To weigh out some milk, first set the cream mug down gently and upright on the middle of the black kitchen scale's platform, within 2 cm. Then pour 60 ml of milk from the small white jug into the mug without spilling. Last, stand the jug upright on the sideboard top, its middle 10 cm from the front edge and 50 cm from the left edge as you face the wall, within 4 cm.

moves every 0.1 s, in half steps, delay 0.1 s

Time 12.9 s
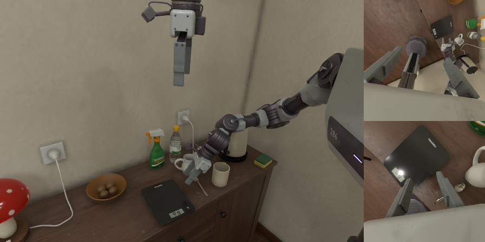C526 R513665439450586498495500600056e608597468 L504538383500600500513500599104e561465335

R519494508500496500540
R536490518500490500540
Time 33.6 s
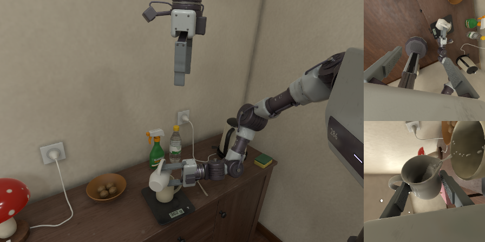C526 R485646419402503479502600507071e579595458 L504538384500600500513500599104e561465335

R500504490530500491500e480476512
R500502490533500490500e477474510
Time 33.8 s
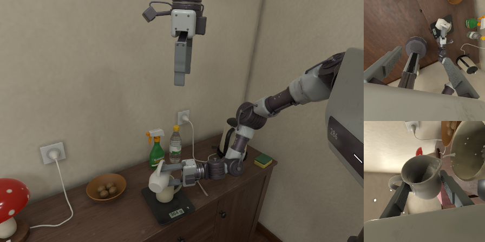C526 R485647419402507479504599515071e579593459 L504538384500600500513500599104e561465335

R500502490532500492500
R500502490532500492500
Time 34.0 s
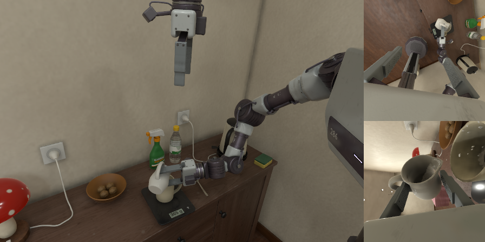C526 R485648418403513481508596526071e576590460 L504538384500600500513500599104e561465335

R499502489532500492500
R500502487533500490500
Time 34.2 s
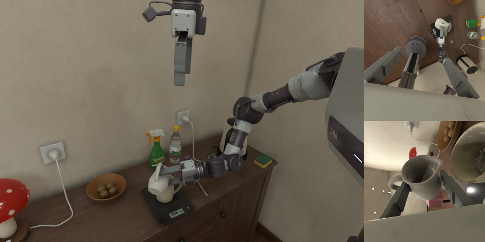C526 R484648417403518482510593536071e575588461 L504538384500600500513500599104e561464335

R500502487532500492500
R502500491521500496500
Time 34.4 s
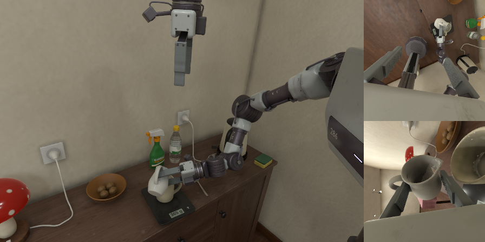C526 R484649416404523485513588546071e574587461 L504538384500600500513500599104e561464335

hold
hold
